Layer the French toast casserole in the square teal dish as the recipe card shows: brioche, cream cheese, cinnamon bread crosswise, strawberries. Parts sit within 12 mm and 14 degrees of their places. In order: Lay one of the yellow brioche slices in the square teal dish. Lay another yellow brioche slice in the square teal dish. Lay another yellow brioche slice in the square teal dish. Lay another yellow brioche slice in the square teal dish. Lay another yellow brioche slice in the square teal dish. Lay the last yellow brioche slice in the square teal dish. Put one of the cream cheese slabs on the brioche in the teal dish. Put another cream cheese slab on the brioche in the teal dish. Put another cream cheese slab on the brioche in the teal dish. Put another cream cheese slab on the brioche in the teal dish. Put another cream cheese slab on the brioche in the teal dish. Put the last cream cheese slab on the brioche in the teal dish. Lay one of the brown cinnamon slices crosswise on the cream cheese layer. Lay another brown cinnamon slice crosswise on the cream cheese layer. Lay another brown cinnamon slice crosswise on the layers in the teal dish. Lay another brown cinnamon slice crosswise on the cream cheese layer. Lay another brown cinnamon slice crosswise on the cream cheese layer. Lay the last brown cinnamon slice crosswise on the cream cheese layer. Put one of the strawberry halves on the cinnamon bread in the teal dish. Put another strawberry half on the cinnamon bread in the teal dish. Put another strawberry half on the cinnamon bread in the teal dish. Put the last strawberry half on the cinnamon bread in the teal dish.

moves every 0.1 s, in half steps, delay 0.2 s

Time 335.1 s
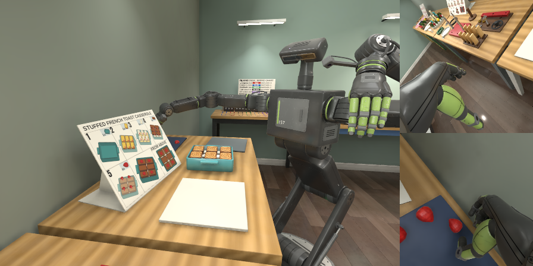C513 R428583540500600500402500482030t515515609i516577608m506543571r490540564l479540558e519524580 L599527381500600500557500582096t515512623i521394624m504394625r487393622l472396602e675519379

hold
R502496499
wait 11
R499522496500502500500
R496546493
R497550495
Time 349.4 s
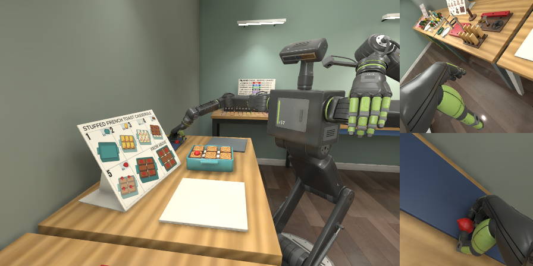C513 R463594583500600500402500519015t517526606i518568608m506543574r490540566l479539559e552527616 L599527382500600500557500582096t515512623i521394624m504394625r487393622l472396602e675519379

Rt500499500i500498500m500500499r500500499l500500499
Rm500500498r500500498l500500498
hold
Rt500501500i500498500m500500498r500500498
hold
Rt500502499
hold
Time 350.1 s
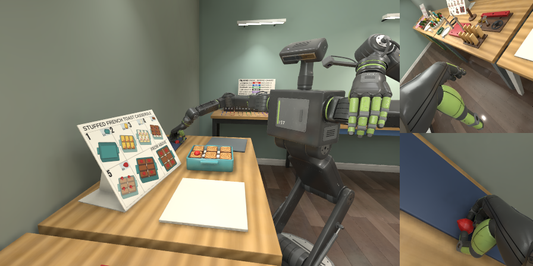C513 R463594583500600500402500519014t517525607i517565608m506543572r490540564l478539558e552527616 L599527382500600500557500582096t515512623i521394624m504394625r487393622l472396602e675519379

R502496499
R502488499t500501500
R502464491
R506444478m500500501
R519434445500498500500r500500501
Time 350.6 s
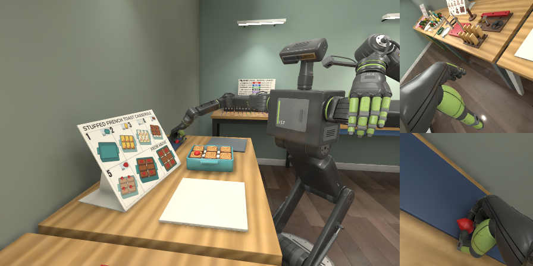C513 R463593583500600500402500519012t517527606i517565608m506543571r490540563l478539558e552527617 L599527382500600500557500582096t515512623i521394624m504394625r487393622l472396602e675519379

R531434415
R544446393
R552460385500498500500l501500501
R558472385m500500501
R563478388499498498500e451480463 Le501500502
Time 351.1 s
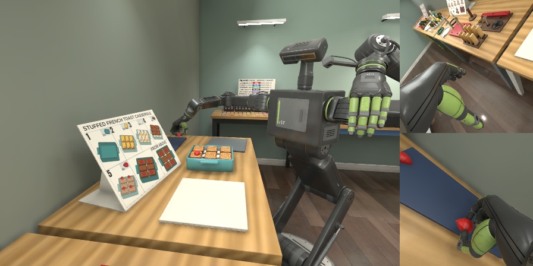C513 R470578566500600500402500518012t517527606i517565608m506543572r490540564l478539558e549526615 L600527382500600500557500582096t515512623i521394624m504394625r487393622l472396602e675519379

R568484389499496498500e446474452
R570486388e442472445
R573490392e436472430
R575488393499498498500e435472420
R580492396499496498500e437470405
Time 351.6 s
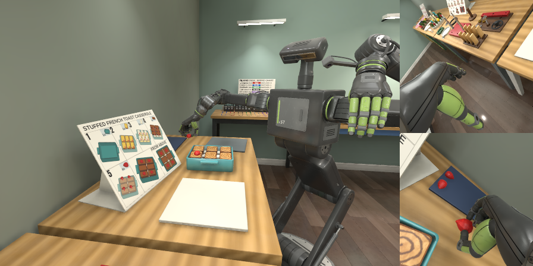C513 R485572537500600500401500516012t517527606i517565608m506543573r490540564l479539558e535521604 L599527381500600500557500582096t515512623i521394624m504394625r487393622l472396602e674519379

R580496398e440472392
R583496401500498500500e447476378
R586498405e457478369
R590502410499498498500e470472365
R588508419e489454364
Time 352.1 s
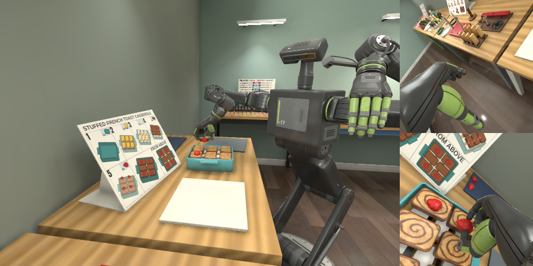C513 R509571505500600500401500514012t517527606i517565608m506543573r490540564l479539558e518513576 L599527381500600500557500582096t515512623i521394624m504394625r487393622l472396602e674519379

R569518440e503458385
R548524464e504486422
R526516487
R508504500
R501498504500498500500
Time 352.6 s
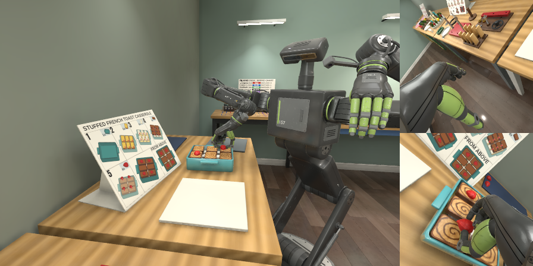C513 R529575485500600500401500513012t517527606i517565608m506543573r490540564l479539558e515505544 L600528381500600500557500582096t515512623i521394624m504394625r487393622l472396602e674519379

hold
hold
R499512502
R497524505500498500500
R500526506
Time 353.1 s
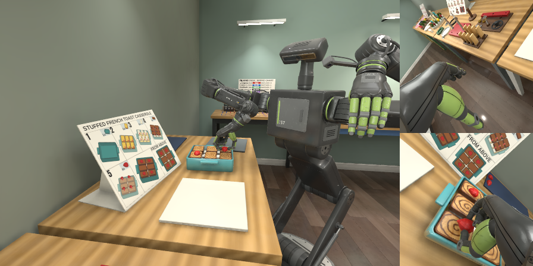C513 R530575485500600500401500512012t517527606i517565608m506543573r490540564l479539558e515506542 L599527381500600500557500582096t515512623i521394624m504394625r487393622l472396602e674519379

R502520506
R501510504t500498500i500501500r500500501
R501502502t499495500i499506499m500500501l500500501
Rt499493500i499509499m500500502r500500501
Rt499494500r500500501
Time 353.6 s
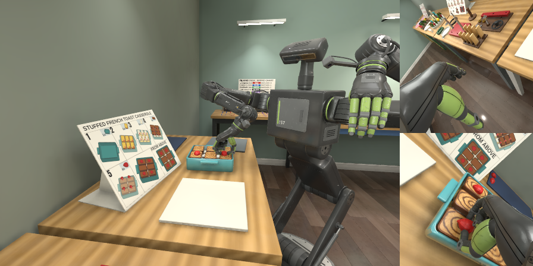C513 R529581485500600500401500511012t517527606i517565608m506543573r490540565l479539558e514509542 L599527381500600500557500582096t515512623i521394624m504394625r487393622l472396602e674519379

hold
hold
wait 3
R501498504
R502498506
hold
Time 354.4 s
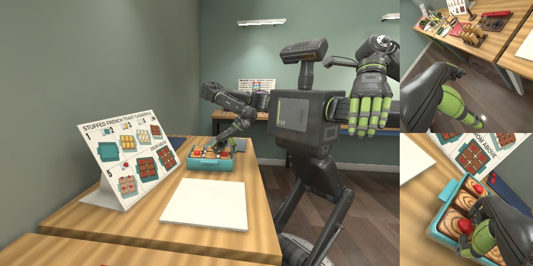C513 R529581485500600500401500511024t516519606i516574607m506543575r490540566l479539559e514509542 L600527381500600500557500582096t515512623i521394624m504394625r487393622l472396602e674519379

hold
hold
R499482502498500501500
R499462502
R501444504
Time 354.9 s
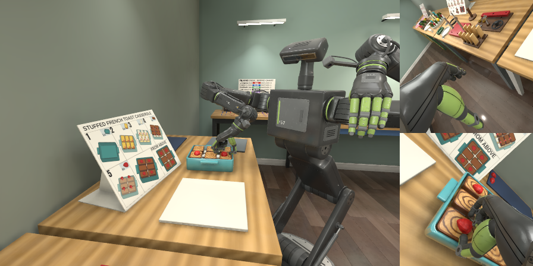C513 R529581486500600500401500511024t516519606i516574607m506543575r490540566l479539559e514509542 L600527381500600500557500582096t515512623i521394624m504394625r487393622l472396602e674519379

R501436504e512456513
R501442502e517444510
R500454500e517450508
R501474502e511472503
hold
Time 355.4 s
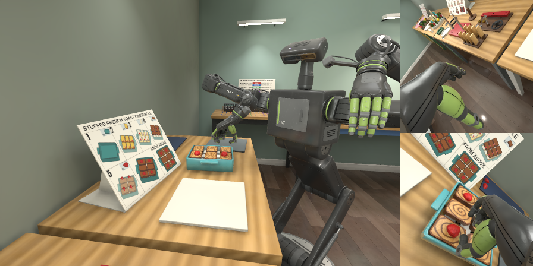C513 R529566486500600500401500511024t516519606i516574607m506543575r490540566l479539559e516499546 L600527381500600500557500582096t515512623i521394624m504394625r487393622l472396602e674519379

hold
hold
hold
R476498517500496500500t500499500i500502500
R449500532500488500500
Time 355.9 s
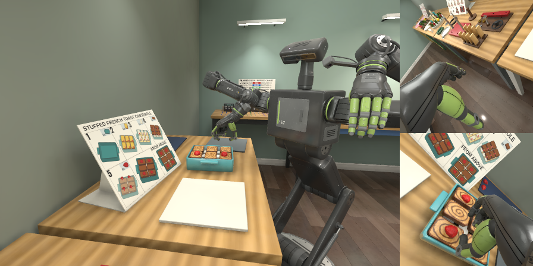C513 R529564486500600500401500511024t516519606i516574607m506543575r490540566l479539559e518496547 L599527381500600500557500582096t515512623i521394624m504394625r487393622l472396602e674519379

R425504553500474500500
R408508568500458500500
R404510575498444501500e540554674
R407512577498436501500e560560662
R411512569498436501500e563560628
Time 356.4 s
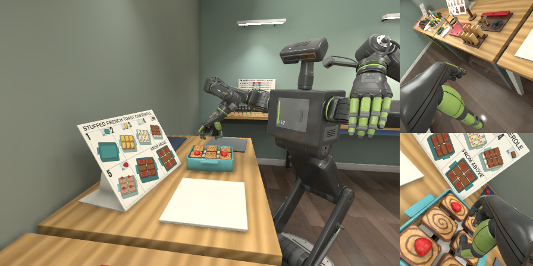C513 R511566498501600500401501486026t516518606i516576607m506543575r490540566l479539559e519503571 L599527381500600500557500582096t515512623i521394624m504394625r487393622l472396602e674519379

R416512564498438501500e558550592
R418514557498442501500
R422516550498448501500
R424516547501450502500
R422516541501450502500
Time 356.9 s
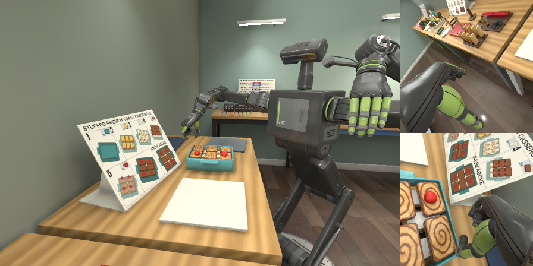C513 R487570516501600500425501434026t516518606i516576607m506543575r490540566l479539559e534516602 L600527381500600500557500582096t515512623i521394624m504394625r487393622l472396602e674519379

R418518534499448502500
R416520528499448502500e462514458
R421522513501454502500e451522441
R427526497500460500500
R430524487501462502500
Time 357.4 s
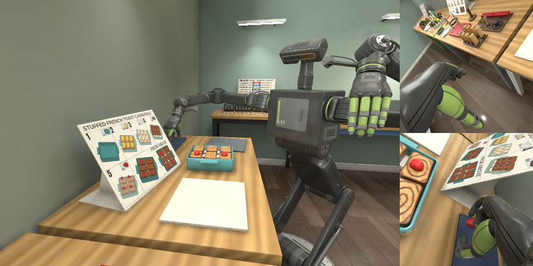C513 R465575525501600500463500407026t516518606i516576607m506543575r490540566l479539559e530520598 L599527381500600500557500582096t515512623i521394624m504394625r487393622l472396602e674519379

R440524477499468502500
R455524464499478502500
R473516470501488502500
R491504488
hold
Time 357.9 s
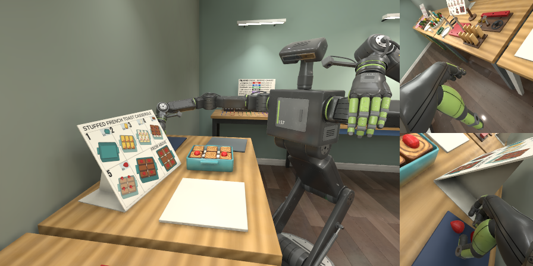C513 R449583519501600499491499400026t516518606i516576607m506543575r490540566l479539559e516526574 L599527381500600500557500582096t515512623i521394624m504394625r487393622l472396602e674519379

hold
R501502502
R504524499501502502500
R508546498501504502500
R506550500
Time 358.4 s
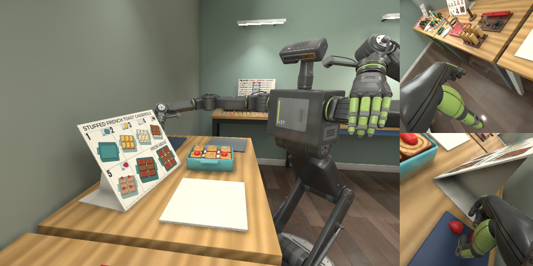C513 R448584518500600500492500400026t516518606i516576607m506543575r490540566l479539559e515527570 L600527381500600500557500582096t515512623i521394624m504394625r487393622l472396602e675519379

R502538501
R501520502
hold
R502500501
hold
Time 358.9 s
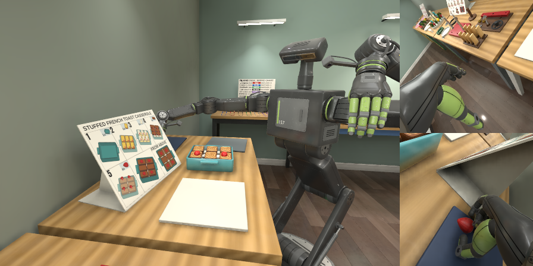C513 R449594518500600500490500401026t516518606i517576607m506543575r490540566l479539559e516532570 L599527381500600500557500582096t515512623i521394624m504394625r487393622l472396602e674519379

Ri499500501
hold
R502498501t501505500i501495501
Ri501491501
Ri501495500
Ri500495500
hold
Rt500502500
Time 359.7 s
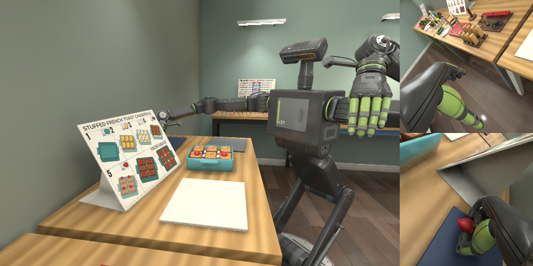C513 R449594518500600500490500401018t517523606i517569607m506543575r490540566l479539559e516532570 L599527381500600500557500582096t515512623i521394624m504394625r487393622l472396602e674519379

Rt500503500
Rt500504500
Rt500500499i500499500m500500499
Ri500498500m500500498r500500498l500500499
Rt500499500l500500498
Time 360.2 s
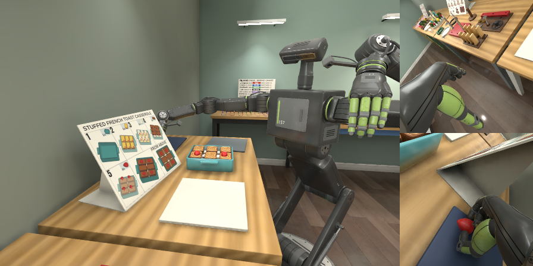C513 R449594518500600500490500401014t517526607i517567607m506543575r490540566l479539559e516532570 L599527381500600500557500582096t515512623i521394624m504394625r487393622l472396602e674519379

Rm500500498
Rt500501500r500500499
Ri500499500m500500498
Rr500501499
Rt500501500
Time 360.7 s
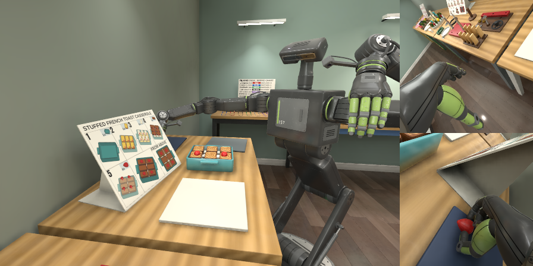C513 R449594518500600500490500401014t517525606i517565607m506543572r490540564l479539558e516532571 L599527381500600500557500582096t515512623i521394624m504394625r487393622l472396602e674519379

Ri500499500
R502498499
hold
Ri500498500
hold
Rt500501500
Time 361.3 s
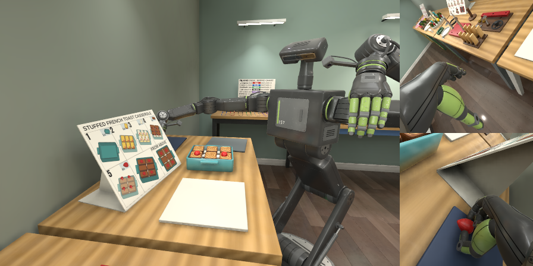C513 R449594518500600500490500401013t517526606i518565607m506543571r490541563l479539557e516532570 L599527381500600500557500582096t515512623i521394624m504394625r487393622l472396602e674519379

hold
R502496501
R502492501m500500501
R508482508500498500500e503484512
R522464519500494500500r500500501
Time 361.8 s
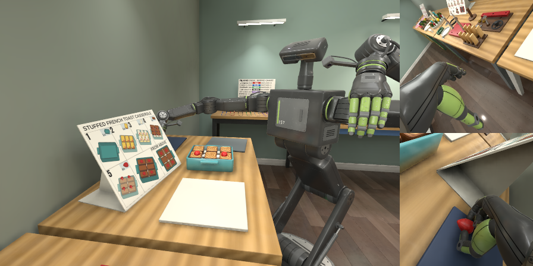C513 R449594518500600500490500400012t517526607i518564608m506543571r490541563l479539557e516532571 L599527381500600500557500582096t515512623i521394624m504394625r487393622l472396602e674519379

R546450527500484500500
R576442527499468498500m500500501l500500501
R598442517499452498500
R611448504499438498500e523476541
R618456491499430498500
